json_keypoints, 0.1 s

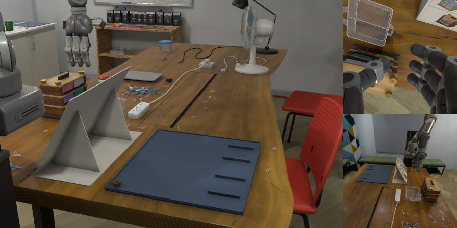R 579 32 264, 0 0 -100, -98 -21 0, 32, tips 0 -29 176, 30 26 178, 0 26 178, -30 25 178. Base. Camera -765 -787 609, 89 30 -35, 32 -95 0
{"arm": {"points": [579.2, 32.1, 383.5, 604.7, 37.6, 263.6, 554.2, 26.9, 263.5], "thumb": [0.0, -28.8, 176.3], "index": [30.3, 25.7, 177.9], "middle": [0.0, 26.1, 178.1], "ring": [-30.3, 25.4, 178.2]}, "base": [0.0, 0.0, 0.000]}

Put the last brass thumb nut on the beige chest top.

{"arm": {"points": [569.3, -16.6, 403.4, 592.7, -5.3, 283.5, 546.1, -27.5, 283.3], "thumb": [0.0, -28.7, 176.3], "index": [30.3, 24.9, 178.0], "middle": [0.0, 26.7, 178.0], "ring": [-30.3, 24.9, 178.3]}, "base": [0.0, 0.1, 0.000]}
